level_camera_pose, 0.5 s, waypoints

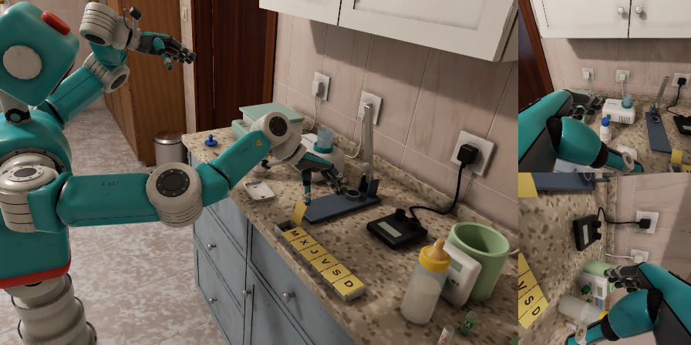R 140 379 592, 32 80 -51, 85 0 52, 63, tips 10 -8 81, 14 69 82, 3 70 83, -8 70 80, -19 69 68. L -152 180 777, 76 59 -28, -42 11 -90, 63, tips 10 8 81, 14 -69 82, 3 -70 83, -8 -70 80, -19 -69 68. Camera 1377, 2 49 87, 100 -4 0
R535595398532580449585500552063t500500500i500500500m500500500r500500500l500500500 L462545444576559472458511410063t500500500i500500500m500500500r500500500l500500500

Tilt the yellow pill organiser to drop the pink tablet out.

R535607398532580448585500552063 L462557444576559472458511410063
